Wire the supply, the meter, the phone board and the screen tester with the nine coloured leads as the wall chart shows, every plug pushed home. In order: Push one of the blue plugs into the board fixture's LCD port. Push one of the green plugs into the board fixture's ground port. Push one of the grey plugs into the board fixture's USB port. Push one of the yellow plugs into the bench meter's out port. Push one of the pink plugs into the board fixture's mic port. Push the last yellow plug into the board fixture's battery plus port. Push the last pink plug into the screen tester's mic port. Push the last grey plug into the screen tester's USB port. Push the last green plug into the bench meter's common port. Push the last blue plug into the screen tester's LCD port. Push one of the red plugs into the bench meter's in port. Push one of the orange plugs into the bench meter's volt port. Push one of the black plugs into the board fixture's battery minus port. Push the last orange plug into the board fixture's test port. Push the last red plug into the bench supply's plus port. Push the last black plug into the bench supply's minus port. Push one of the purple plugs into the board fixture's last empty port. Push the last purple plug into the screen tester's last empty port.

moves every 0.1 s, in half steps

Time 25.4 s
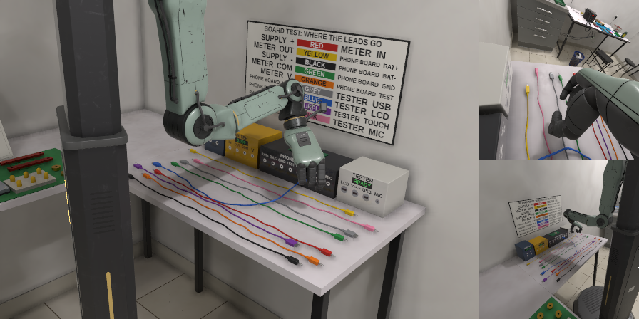C522 R556637553516598516516513402019t522530629i523583630m508553590r487549579e473581516

R518510409501554493500
R516520418498554496500
R514530428496554500500
R510536443492554506500
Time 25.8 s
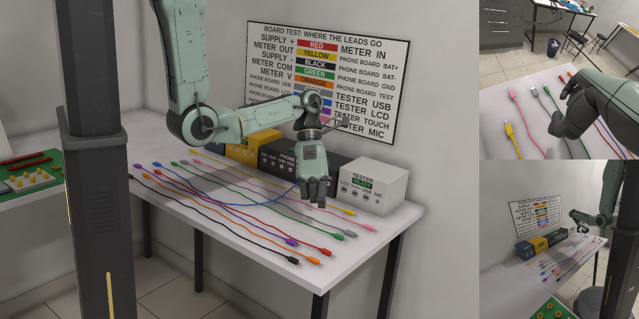C522 R560641534523597508477513404019t522530629i523583630m508553590r487549579e476581517

R506536460489552509500
R503530472490544511500
R502524479493534510500
R501520487497524508500
